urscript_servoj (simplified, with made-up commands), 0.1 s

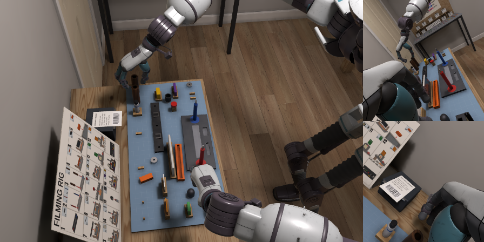R joints 131 49 -112 94 67 -46 49, 875 -239 137, 6 1 -100, 98 17 6, 48, tips 21 24 153, 34 92 155, 9 92 154. L joints 130 69 -105 101 136 -54 -63, 688 288 188, 5 -21 -98, -21 95 -22, 27, tips 22 -34 153, 34 -81 155, 9 -82 155. Torso joints 411. Base. Camera 828 760 1167, -9 -60 -79, -99 13 1
right: servoj([2.2934, 0.8497, -1.9565, 1.6442, 1.1701, -0.7972, 0.8522])
right: rq_move(152)
right: set_thumb([0.021, 0.024, 0.153])
right: set_index([0.034, 0.092, 0.155])
right: set_middle([0.009, 0.092, 0.154])
left: servoj([2.2686, 1.2040, -1.8305, 1.7589, 2.3652, -0.9475, -1.0943])
left: rq_move(198)
left: set_thumb([0.022, -0.034, 0.153])
left: set_index([0.034, -0.081, 0.155])
left: set_middle([0.009, -0.082, 0.155])
set_torso([0.411])
set_base([0.000, 0.000, 0.0000])

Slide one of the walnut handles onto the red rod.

right: servoj([2.3011, 0.8514, -1.9529, 1.6451, 1.1685, -0.7984, 0.8512])
right: rq_move(157)
right: set_thumb([0.021, 0.026, 0.153])
right: set_index([0.034, 0.090, 0.155])
right: set_middle([0.009, 0.090, 0.154])
left: servoj([2.3024, 1.2057, -1.8392, 1.7627, 2.3693, -0.9553, -1.0845])
set_torso([0.401])
set_base([0.000, 0.000, 0.0002])
